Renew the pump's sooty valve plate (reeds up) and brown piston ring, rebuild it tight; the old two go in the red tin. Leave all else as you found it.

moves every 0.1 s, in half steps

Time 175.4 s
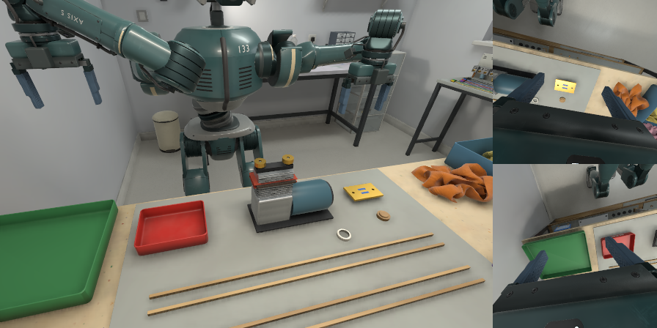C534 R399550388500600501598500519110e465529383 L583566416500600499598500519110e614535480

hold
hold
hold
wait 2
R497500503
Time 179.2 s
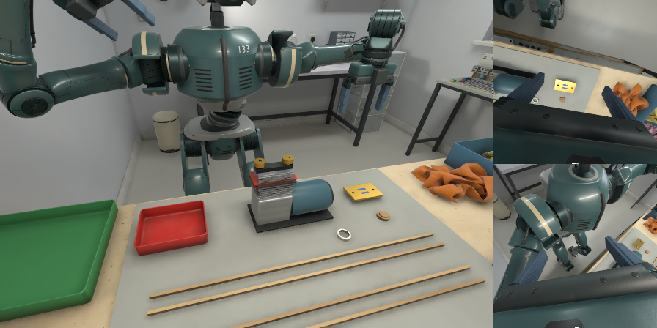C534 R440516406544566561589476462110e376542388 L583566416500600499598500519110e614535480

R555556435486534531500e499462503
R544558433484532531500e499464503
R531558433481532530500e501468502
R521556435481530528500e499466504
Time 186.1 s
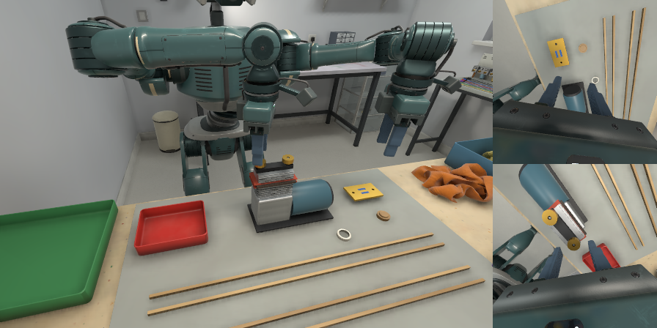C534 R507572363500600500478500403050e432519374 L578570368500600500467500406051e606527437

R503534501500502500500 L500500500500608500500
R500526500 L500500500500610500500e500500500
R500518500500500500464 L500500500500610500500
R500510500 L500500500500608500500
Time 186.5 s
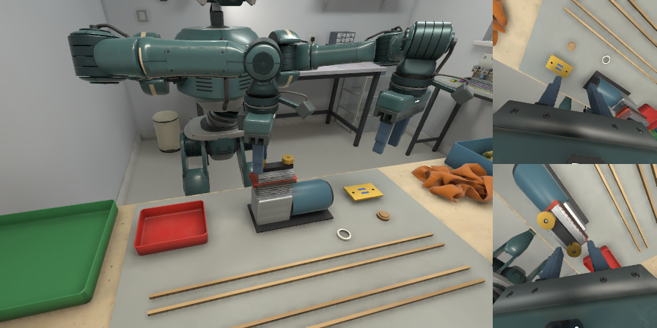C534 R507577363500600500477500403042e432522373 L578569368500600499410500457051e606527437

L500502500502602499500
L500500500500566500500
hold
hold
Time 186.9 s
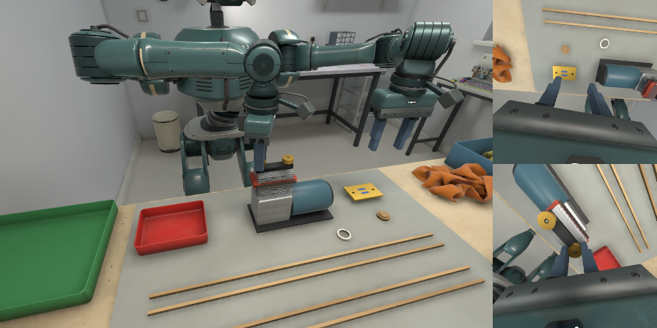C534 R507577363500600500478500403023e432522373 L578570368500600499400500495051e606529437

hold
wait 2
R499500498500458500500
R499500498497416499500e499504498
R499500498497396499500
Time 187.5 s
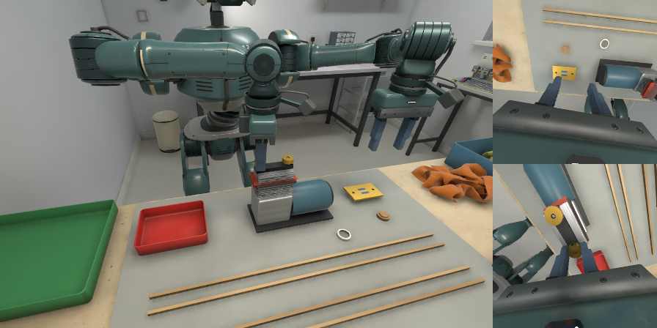C534 R507577363500600500506500400023e432523373 L578569368500600499400500494051e606529437

R499500498499394498500
R499500496498394501500
R499500496497394499500
R499500496497394499500
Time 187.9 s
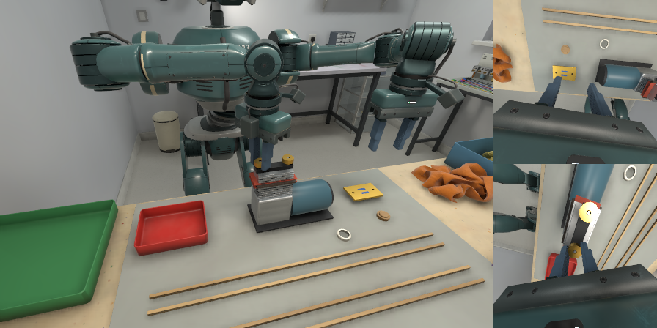C534 R507577363500600500567500426023e432525372 L578570368500600499400500494051e606529437

R499500496497394499500
R499500496497394499500
R499500496497394499500e496504499
R499500496497394499500
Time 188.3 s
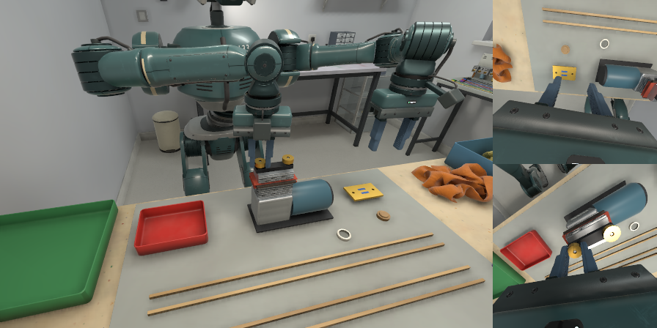C534 R507577363499600500600501494023e432527372 L578570368500600499400500494051e606529437

R499500496499394496500
R499500496499394496500
R499500496499394496500
R499502496499394498500
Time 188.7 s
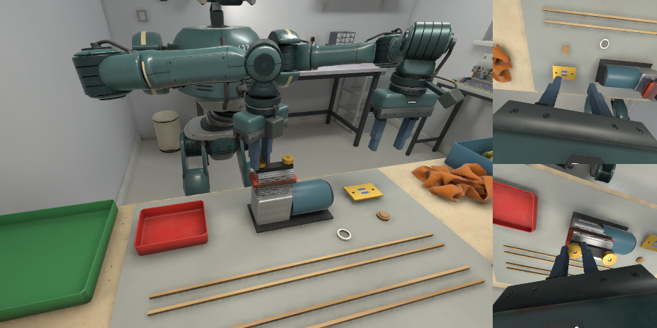C534 R507577363500600500569500572023e432529372 L578570369500600499400500494051e606529437

R499502496499402498500
R499502496499436498500
hold
hold
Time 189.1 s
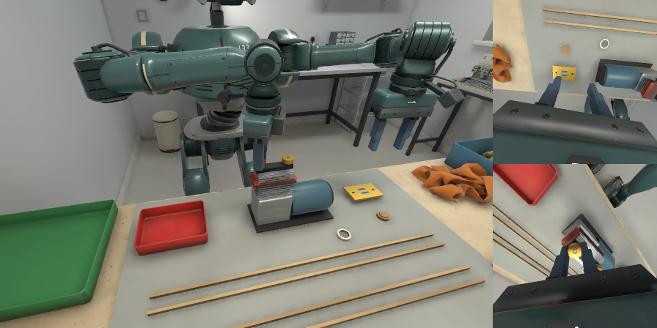C534 R507577363499600500528500596023e432530372 L578569369500600499400500494051e606529437

hold
R499502498500548500510
R499502498500594500508e496488501
R500500500500614500500
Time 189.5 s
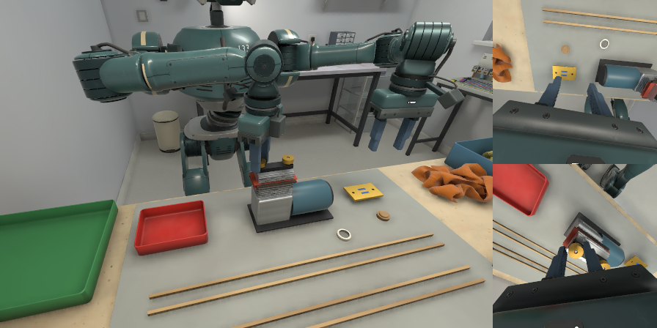C534 R507577363499600500558500582031e432529372 L578570368500600499400500494051e606529437

R500498500500614500500
R502498499500614500500
R500500500502614499500
R500500500503614501500
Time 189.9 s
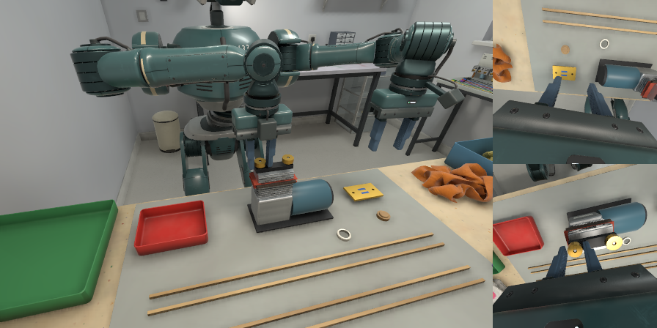C534 R507577363500600499597500523031e432527372 L578570368500600499400500494051e606529437

R500500500503614501500
R500500500501614502500
R500500500500614500500
R500500500500616500500
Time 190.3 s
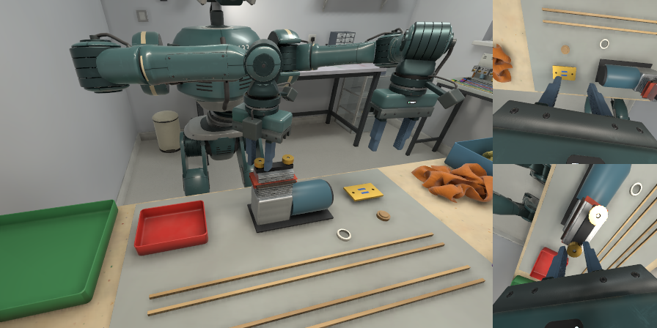C534 R507577363500600500583500444031e432526372 L578570368500600499400500494051e606529437

R500500500503616501500
R500498500503614501500e501482504
R502498499500614500500
R501500502500614500500
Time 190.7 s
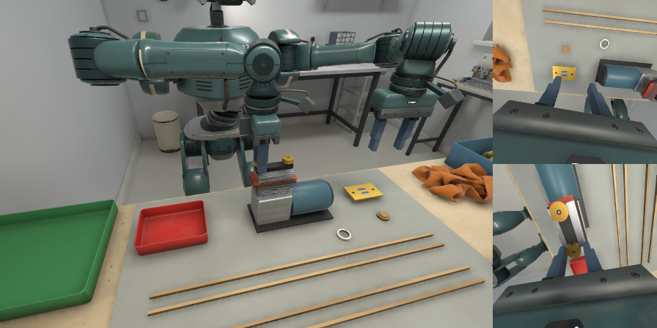C534 R507577363500600499503499400031e432522373 L578570368500600499400500494051e606529437

R501500502503614501500
R500500500503614501500
R502500499501614502500
R500500500501614502500
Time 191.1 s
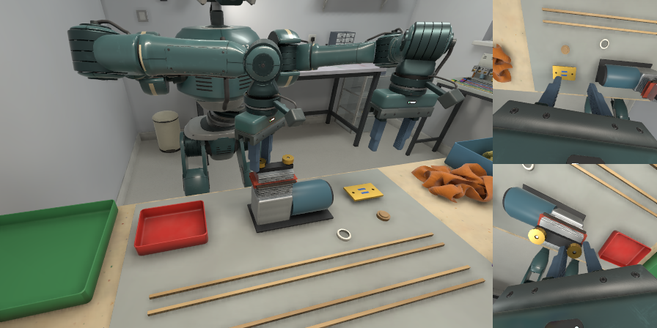C534 R507577363500600500429500430031e432520374 L578570368500600499400500494051e606529437

R500498500500616500500
R500500500502616499500
R500500500503614501500
R502500499503614501500e505476509
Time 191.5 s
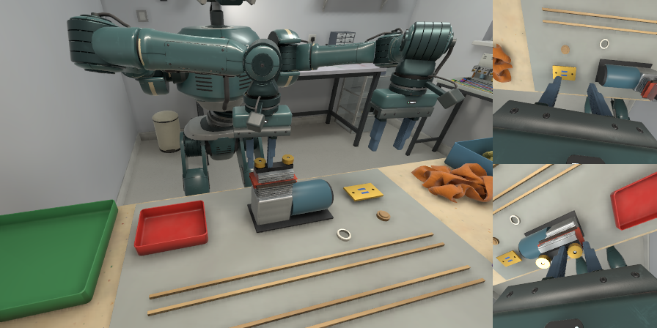C534 R507577363500600500400500506031e432517375 L578570368500600499400500494051e606529437

R503500501501614502500
R501498502501614502500
R500500500502614499500
R500500500502614499500
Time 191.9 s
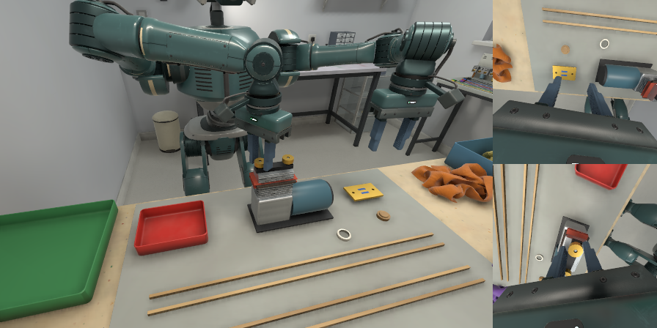C534 R507577363500600499429500571031e433512377 L578570368500600499400500494051e606529437

R500500500503608501500
R500498500501568502500
R500500500500526500500
hold
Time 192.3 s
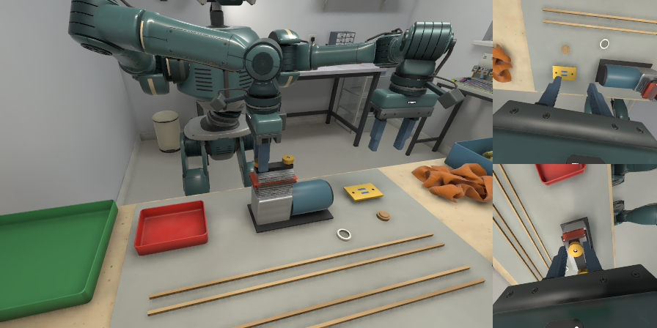C534 R507577363500600499484501599031e434509378 L578570368500600499400500494051e606529437

R500500500500500500483
hold
R500498500
hold
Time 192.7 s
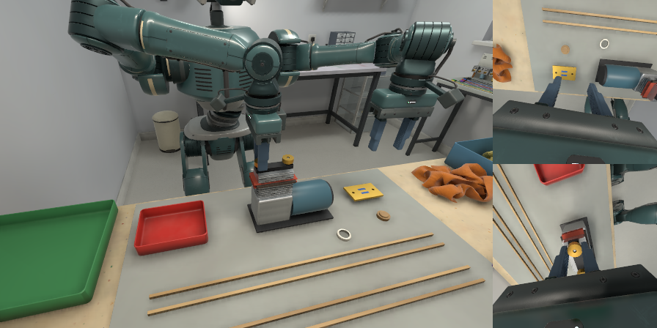C534 R507577363500600500484500599025e434509378 L578570368500600499400500494051e606529437

R499498498500492500500
R499498498500454500500
R499498498499412498500
R499498498497390499500
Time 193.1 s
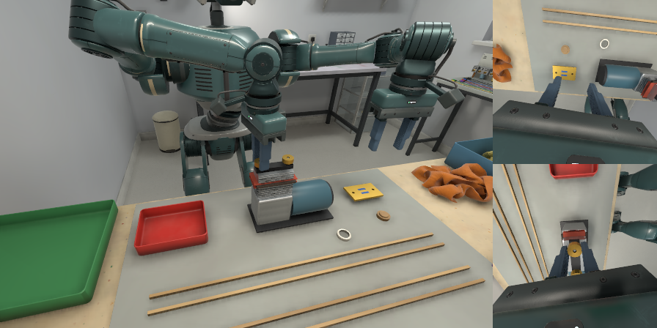C534 R507577363500600500454500589025e433511377 L578570368500600499400500494051e606529437

R499498498497384499500
R499500496497384499500
R501500496497384497500
R501500496497384497500
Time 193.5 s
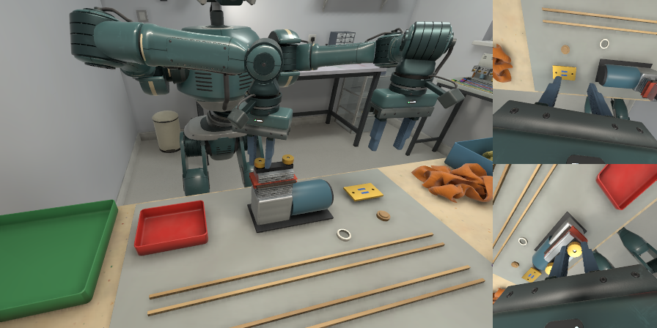C534 R507577363499600500406499535025e433516375 L578569369500600499400500494051e606529437

R501500496497386497500
R501500496499386496500
R501500496499384496500e492512496
R501500496499384496500
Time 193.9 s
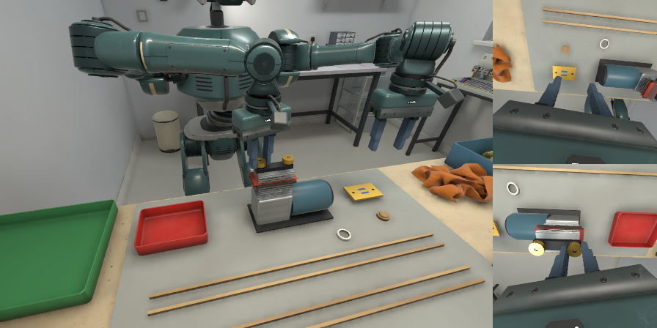C534 R507577363499600500417499445025e432519374 L578569369500600499400500494051e606529437

R501500496499386496500
R502500495499386496500
R503500497499384496500
R501500497499384496500
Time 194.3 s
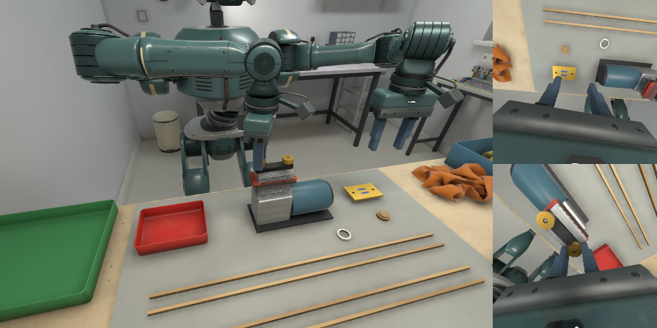C534 R507577363499600500475499403025e432522373 L578569369500600499400500494051e606529437

R501500497499386496500
R501502497499386498500
R501502497499384498500e497506499
R502502499499384498500
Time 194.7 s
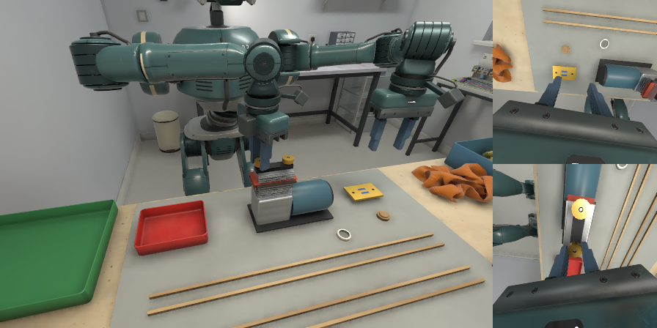C534 R507577363499600500555500416025e432525373 L578569368500600499400500494051e606529437

R502502499499384498500
R500502500499384498500
R500502500499386496500
R500502500499386496500
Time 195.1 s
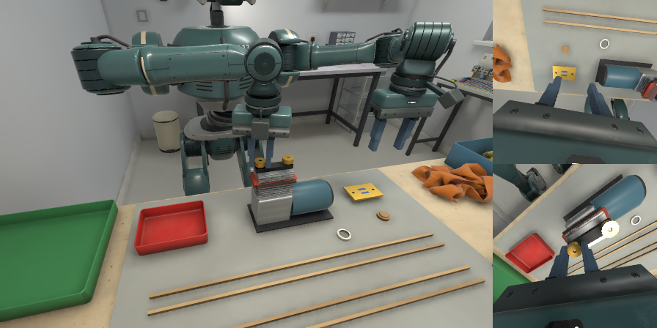C534 R507577363499600500599501485025e432527372 L578570368500600499400500494051e606529437

R500502500499384498500
R498502501499384498500
R497502499499384498500
R497502499499386498500
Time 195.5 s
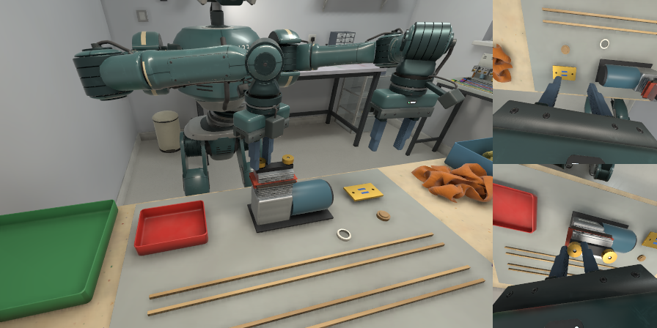C534 R508577363499600500571501571025e433529372 L578570368500600499400500494051e606529437

R497502499499394498500e496502499
R497502499499432498500
R496502499500472500500
hold
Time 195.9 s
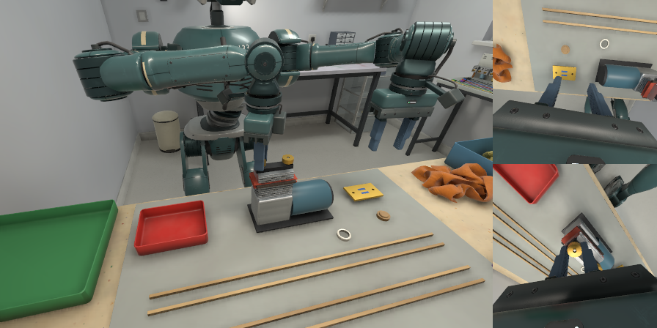C534 R508577363500600499527501596025e432529372 L578570368500600499400500494051e606529437

hold
R495502498500548500510
R497502497501594502506
R500500500503614501500
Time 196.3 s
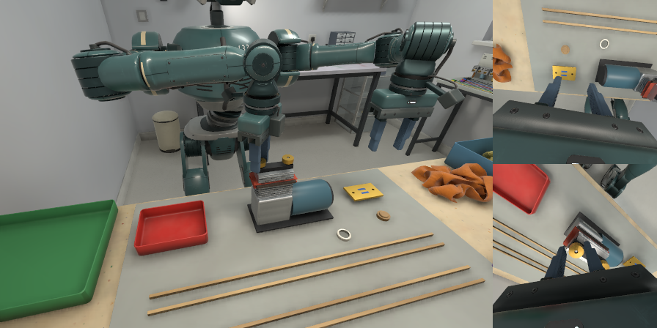C534 R507577363500600499547501588034e432529372 L578570368500600499400500494051e606529437

R501500502503616501500
R500500500500616500500
R500500500500616500500
R500500500500614500500
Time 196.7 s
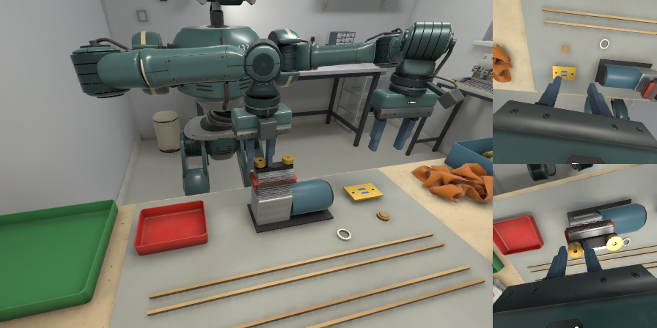C534 R507577363500600499599500514031e432528372 L578570368500600499400500494051e606529437

R500500500503614501500
R500500500503614501500
R500500500501616502500
R501498502500616500500e501480504
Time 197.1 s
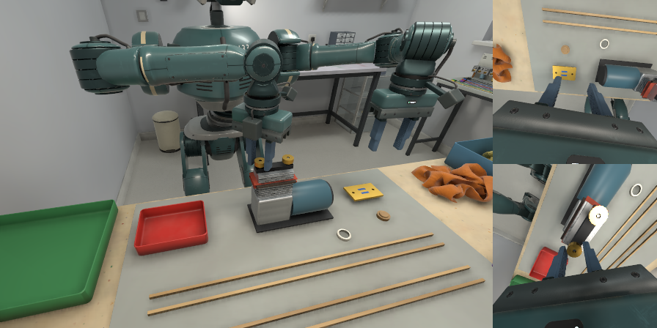C534 R507577363500600500583500445031e432526372 L578570368500600499400500494051e606529437

R501498502502614499500
R500500500502614499500
R499500498503616501500
R500500500501616502500
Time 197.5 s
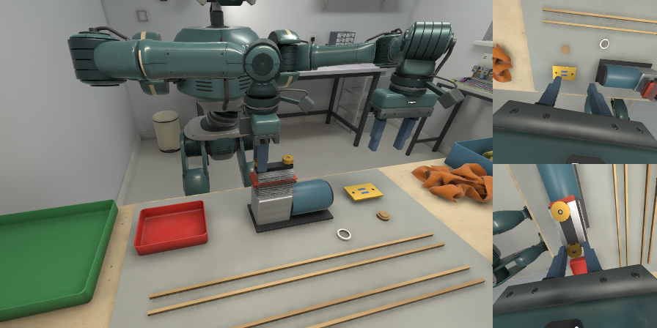C534 R507577363500600500504500400031e432523373 L578570368500600499400500494051e606529437

R502500499501614502500
R503500501501614502500
R500500500502616499500
R500500500502616499500
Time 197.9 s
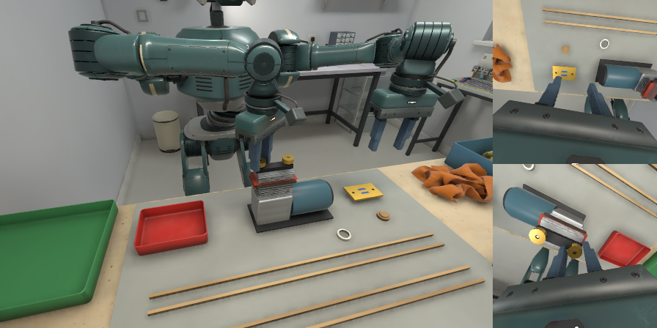C534 R507577363500600500429500430031e432520374 L578570368500600499400500494051e606529437

R500500500503614501500
R502498499501614502500
R500500500501614502500
R501500502503614501500
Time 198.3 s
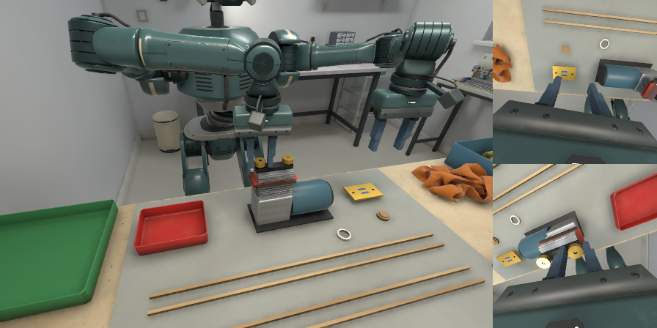C534 R507577363500600499400500506031e432517375 L578570368500600499400500494051e606529437

R501500502503616501500e503474509
R500498500501616502500
R500498500500614500500
R500500500502614499500
